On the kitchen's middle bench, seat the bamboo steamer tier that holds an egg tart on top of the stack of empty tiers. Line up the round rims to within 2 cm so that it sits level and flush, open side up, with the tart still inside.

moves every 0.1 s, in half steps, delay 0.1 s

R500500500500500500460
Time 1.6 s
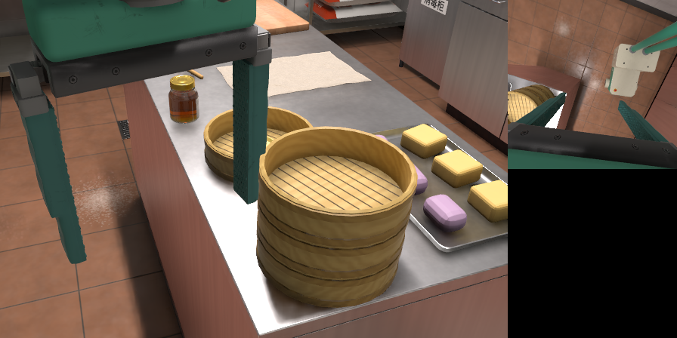C534 R484566328500600500414500449128e418511397

R499504517500500500460
R500512540500500500460
R499520568500498500460
R500526586500498500460
R499528601500498500484
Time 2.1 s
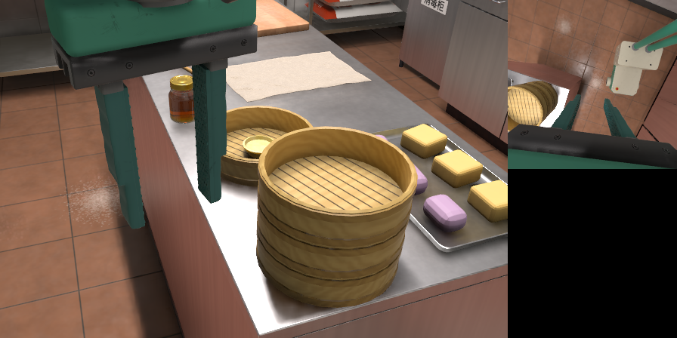C534 R484569338500600500414500449046e413514400

R500530603
R500530603500498500500
R501532602
R500532605502498499500
R500530603502498499500
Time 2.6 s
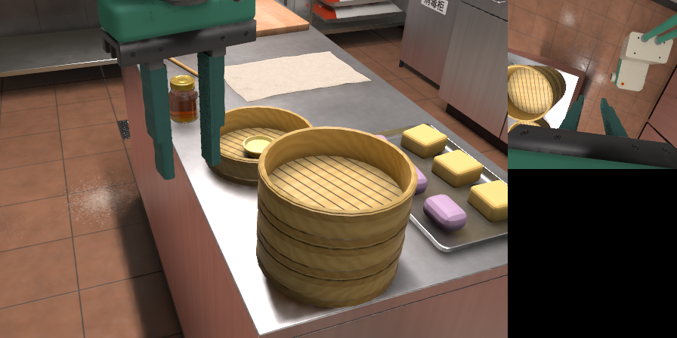C534 R484577365500600499415499447040e400522408

R500530603502498499500e465530515
R500530603502498499500e471530514
R500530603
R500530603502498499500
R500530603
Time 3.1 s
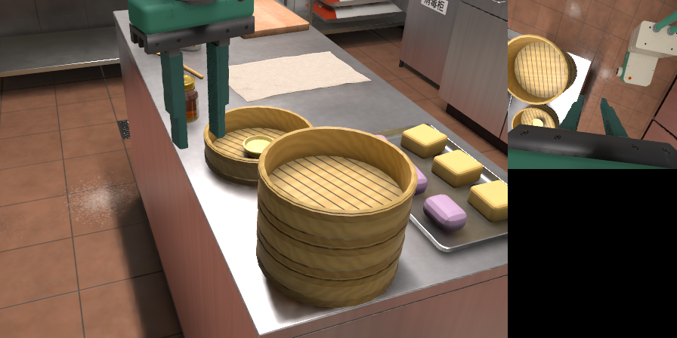C534 R484586396500600499416500446040e390531412

R500530603502498499500
R501530602502498499500
R503530602
R506530597502498499500
R501532602
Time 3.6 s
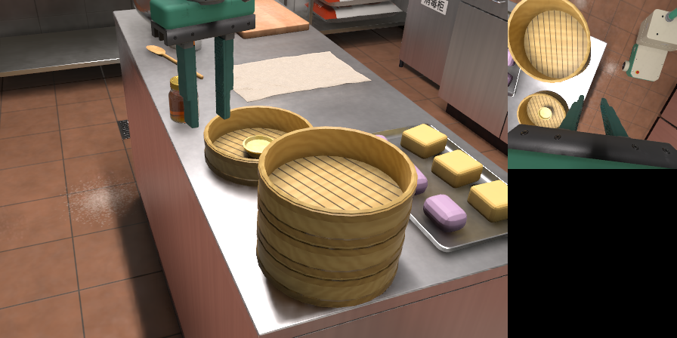C534 R485595423500600499417499445040e389535412

R496532606
R496532606502498499500
R500536603
R502540598502498499500
R506548591
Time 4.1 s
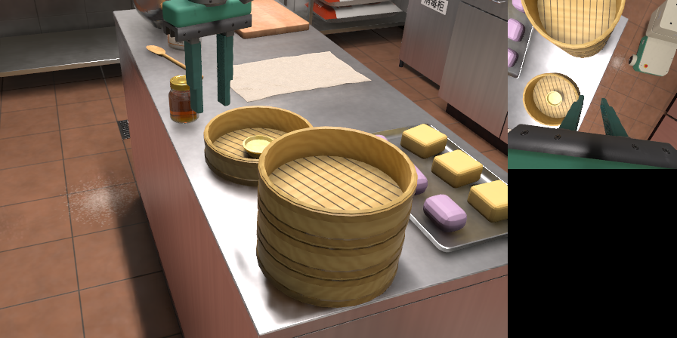C534 R483604451500600499418499443040e396540411

R505556589504498499500
R505566576
R503570562
R504566539
R502556520
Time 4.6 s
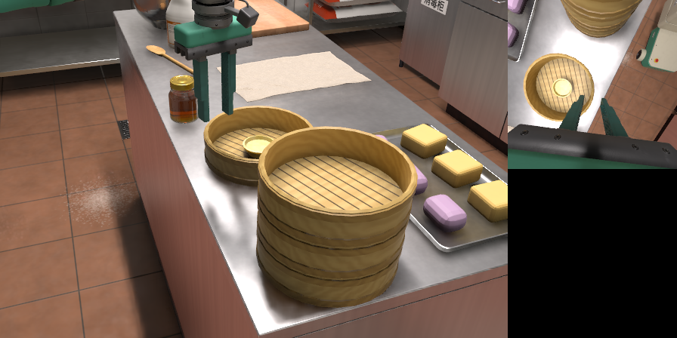C534 R484621469500600499419500442040e410548406

R502536508
hold
hold
R502498499
hold
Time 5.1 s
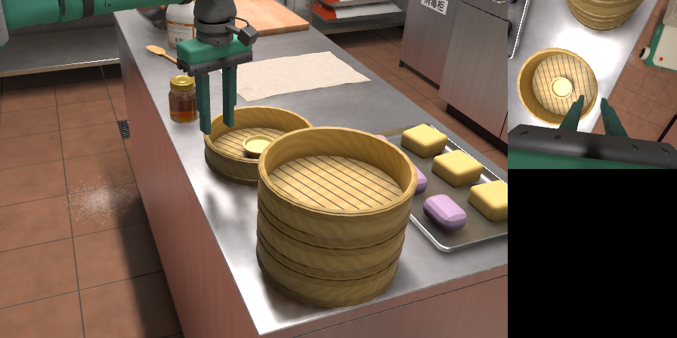C534 R484626470500600500418500442040e412551405

R501516496
R499540492
R499560492
R498570494
R499564496
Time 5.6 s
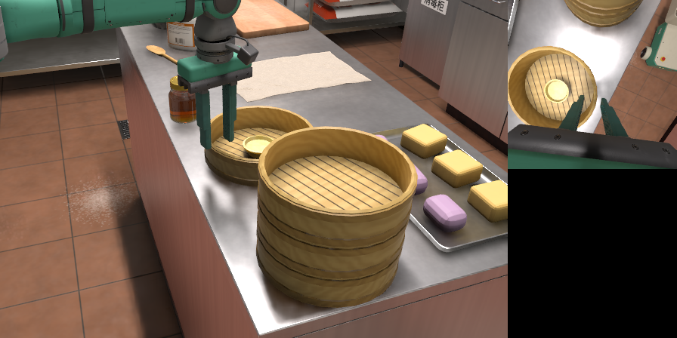C534 R484635469500600500419500442040e411554406

R499550498
R501528502
R500512500
R500502500
R500500500500500500460
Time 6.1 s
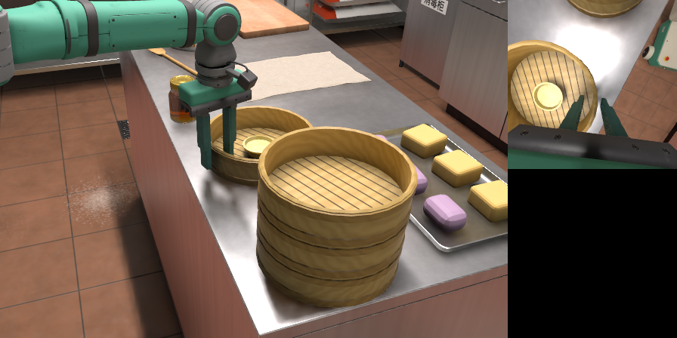C534 R484645468500600500419500442040e412560404

hold
R500498500
hold
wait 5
R500496500
hold
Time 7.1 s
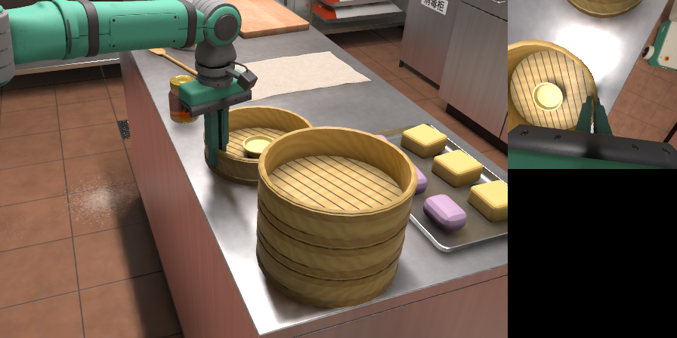C534 R484645468500600500418500442006e413560404

hold
hold
R501480502
R501458502
R501432502
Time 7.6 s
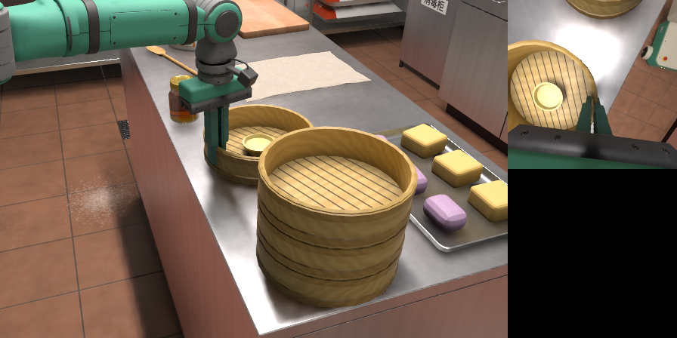C534 R484642468499600500419499442006e413560404

R500416500
R503402497
R504398492
R506396486
R508398480
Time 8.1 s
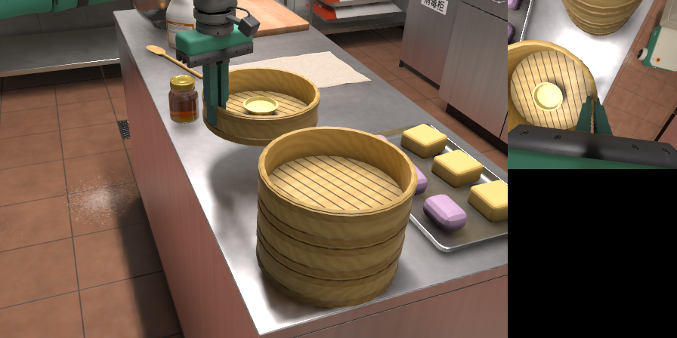C534 R484616467499600500419500442006e408545407

R511406475
R510414472e490464501
R510430472
R508448479
R506470487
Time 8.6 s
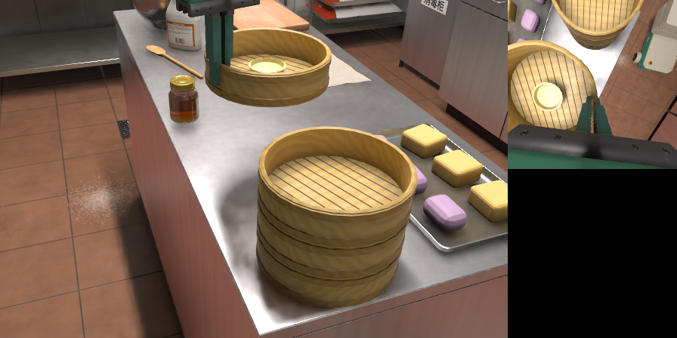C534 R487596460499600500418500442006e406535407

hold
hold
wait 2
R501498502501500497500
R501500502
hold
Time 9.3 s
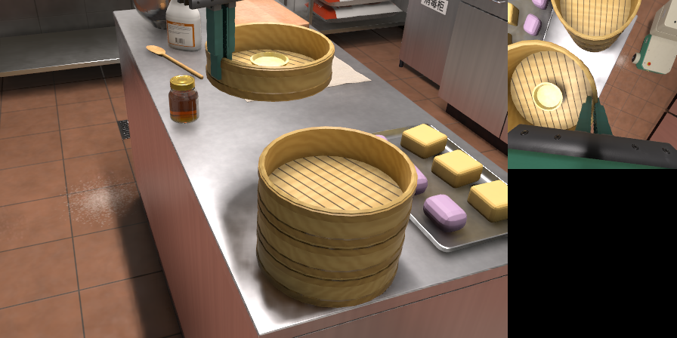C534 R487594459500600500419500442006e406535407

hold
hold
R508496479
R517496455
R525496433
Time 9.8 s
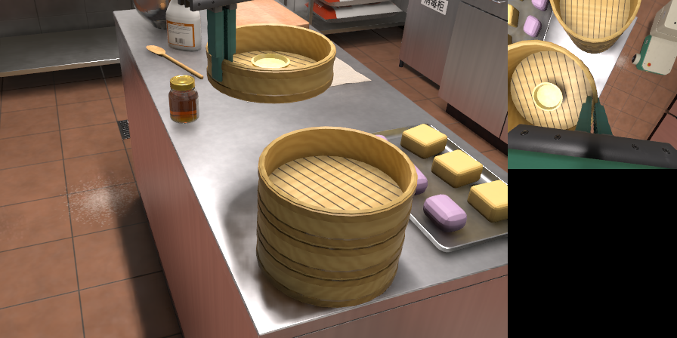C534 R489594454500600500419500442006e405535408

R531496419
R533494407
R534494403
R536494402
R536494402
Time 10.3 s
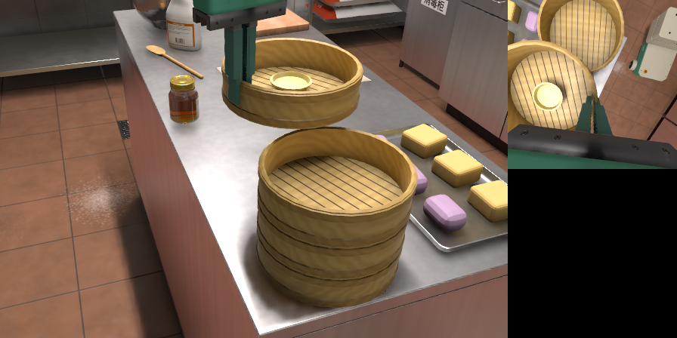C534 R497594433500600501419500442006e404534408

R536494402
R536494402
R536494404
R534496409
R529504419
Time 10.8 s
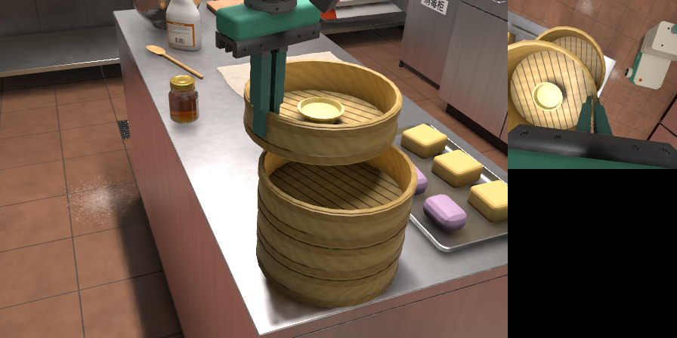C534 R507593405500600500419500442006e411533405

R523512436
R516526457e517522494
R509534476
R503532491
R503522497501500497500
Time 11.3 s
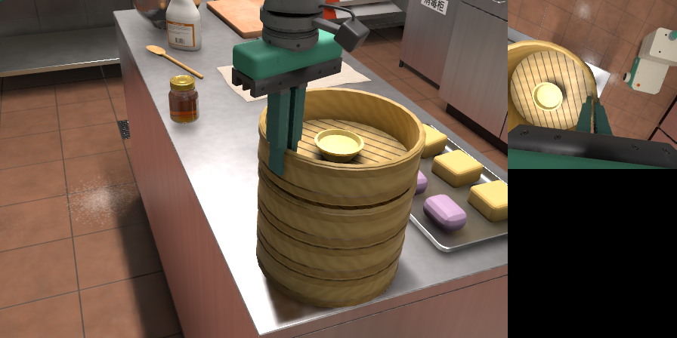C534 R511599394500600500419500442006e415537404

hold
hold
R498506501500500500530
hold
hold
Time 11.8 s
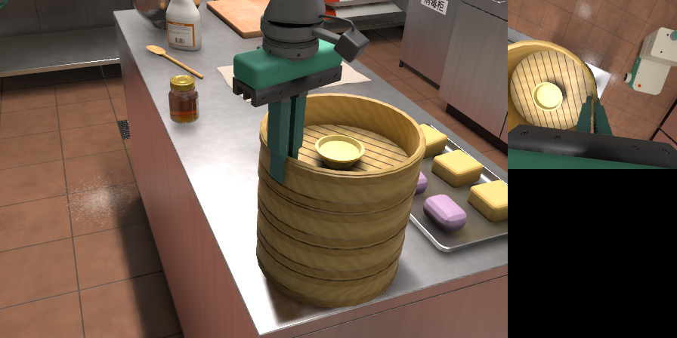C534 R511601394500600500419500442035e415539404

hold
R501494502
R500470500
R500444500
R497420499
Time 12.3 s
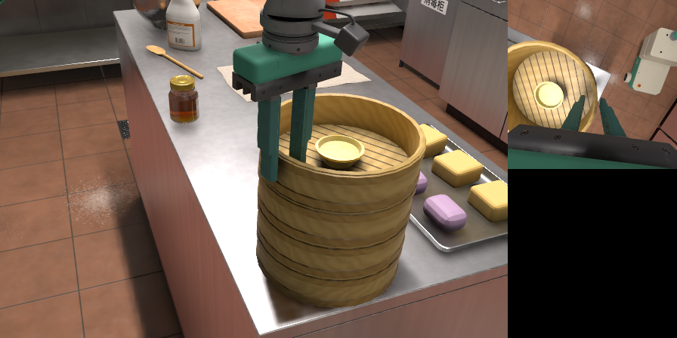C534 R511597394500600500419500442036e415537404

R494410496
R481414485
R465428476
R457446472e466458507
R462466474e468454504
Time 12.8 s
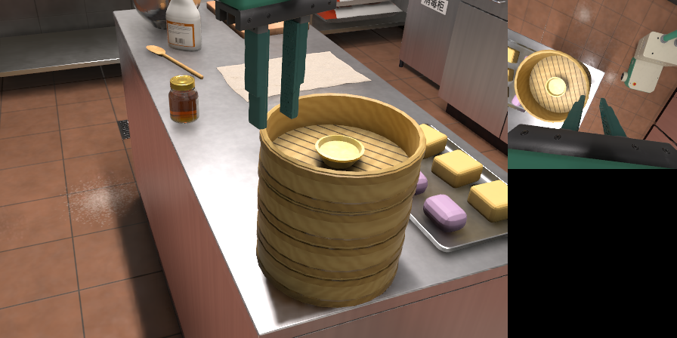C534 R506577390501600501419501442036e412525403

R478484484e479468500
R492494494
hold
hold
hold
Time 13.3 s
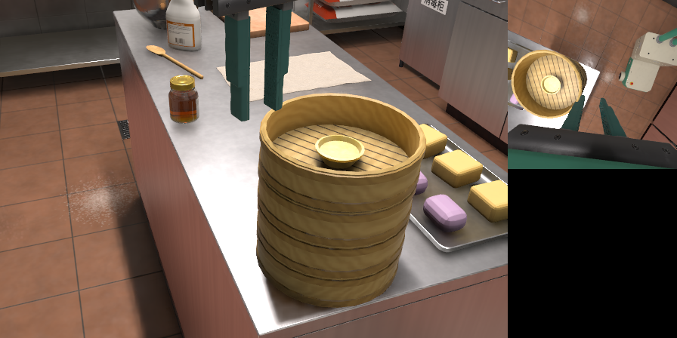C534 R502573388500600500419500442036e408519404

hold
hold
hold
hold
hold
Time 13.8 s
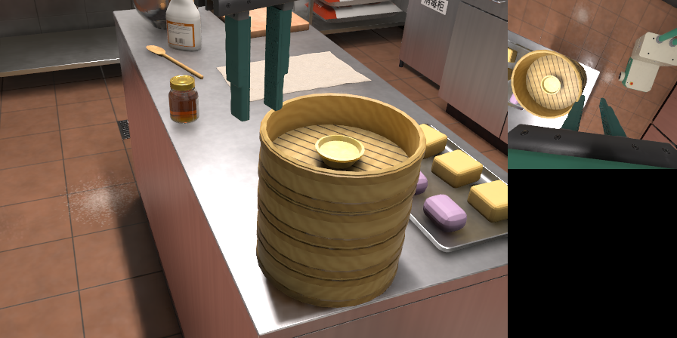C534 R502573388500600500419500442036e408519404

done
